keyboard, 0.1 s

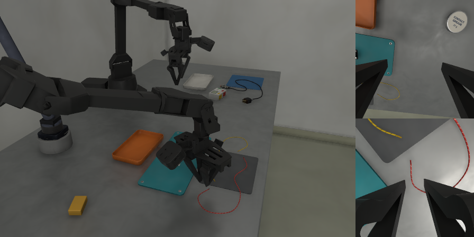R 60 448 548, 6 100 2, 63 -3 -77, 23. L 6 314 920, 2 100 2, 22 -2 97, 66. Camera 1343, 0 45 89, 100 0 0

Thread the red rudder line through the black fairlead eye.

R> a1 f3 s1 x6
